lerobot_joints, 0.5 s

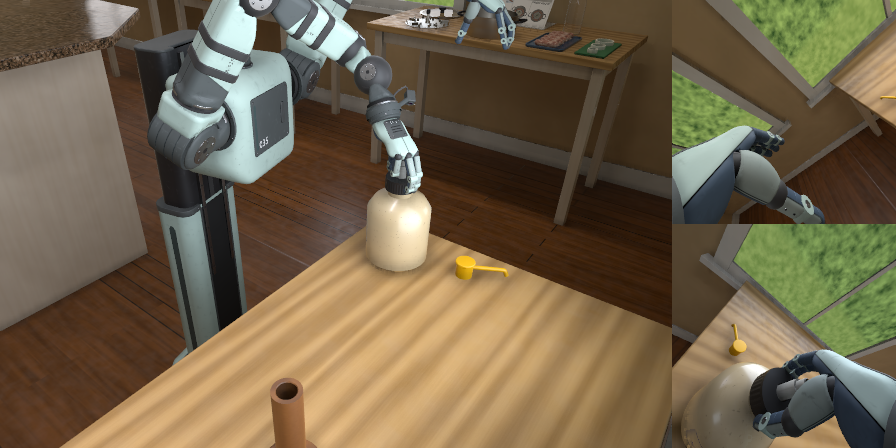R joints 155 -6 51 111 62 -25 48, 449 -62 172, 1 0 -100, 78 -63 1, 51, tips 13 6 105, 20 70 105, 5 70 105, -8 36 47. L joints 164 30 45 85 68 -33 -41, 506 247 366, 0 0 -100, -100 0 0, 81, tips 13 10 103, 18 -89 104, 3 -89 105, -11 -90 102. Torso joints 681. Base. Camera 718 -918 641, -36 76 -54, 90 43 0
{"right_j1.pos": 154.8, "right_j2.pos": -6.2, "right_j3.pos": 51.1, "right_j4.pos": 111.1, "right_j5.pos": 62.4, "right_j6.pos": -25.5, "right_j7.pos": 47.8, "right_grip.pos": 64, "right_thumb_x.pos": 13.2, "right_thumb_y.pos": 5.9, "right_thumb_z.pos": 104.6, "right_index_x.pos": 20.1, "right_index_y.pos": 69.8, "right_index_z.pos": 105.1, "right_middle_x.pos": 4.7, "right_middle_y.pos": 69.8, "right_middle_z.pos": 104.9, "right_ring_x.pos": -8.2, "right_ring_y.pos": 35.7, "right_ring_z.pos": 46.8, "left_j1.pos": 163.7, "left_j2.pos": 29.5, "left_j3.pos": 44.7, "left_j4.pos": 84.9, "left_j5.pos": 67.9, "left_j6.pos": -33.4, "left_j7.pos": -40.8, "left_grip.pos": 100, "left_thumb_x.pos": 12.6, "left_thumb_y.pos": 10.3, "left_thumb_z.pos": 103.3, "left_index_x.pos": 17.7, "left_index_y.pos": -89.0, "left_index_z.pos": 104.3, "left_middle_x.pos": 3.3, "left_middle_y.pos": -89.5, "left_middle_z.pos": 105.3, "left_ring_x.pos": -10.6, "left_ring_y.pos": -90.1, "left_ring_z.pos": 102.1, "t1.pos": 681.1, "forward.pos": 0.0, "left.pos": 0.0, "turn_left.pos": 0.0}

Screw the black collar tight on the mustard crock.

{"right_j1.pos": 154.4, "right_j2.pos": -7.8, "right_j3.pos": 50.8, "right_j4.pos": 109.2, "right_j5.pos": 64.0, "right_j6.pos": -27.9, "right_j7.pos": 50.3, "right_grip.pos": 45, "right_thumb_x.pos": 13.8, "right_thumb_y.pos": 25.9, "right_thumb_z.pos": 102.8, "right_index_x.pos": 19.1, "right_index_y.pos": 60.4, "right_index_z.pos": 104.4, "right_middle_x.pos": 5.2, "right_middle_y.pos": 60.4, "right_middle_z.pos": 103.2, "right_ring_x.pos": -8.2, "right_ring_y.pos": 35.7, "right_ring_z.pos": 46.7, "left_j1.pos": 163.7, "left_j2.pos": 29.5, "left_j3.pos": 44.8, "left_j4.pos": 84.8, "left_j5.pos": 67.9, "left_j6.pos": -33.4, "left_j7.pos": -40.8, "left_grip.pos": 100, "left_thumb_x.pos": 12.6, "left_thumb_y.pos": 10.3, "left_thumb_z.pos": 103.3, "left_index_x.pos": 17.8, "left_index_y.pos": -89.0, "left_index_z.pos": 104.3, "left_middle_x.pos": 3.3, "left_middle_y.pos": -89.5, "left_middle_z.pos": 105.3, "left_ring_x.pos": -10.6, "left_ring_y.pos": -90.1, "left_ring_z.pos": 102.1, "t1.pos": 681.0, "forward.pos": 0.0, "left.pos": 0.0, "turn_left.pos": 0.0}
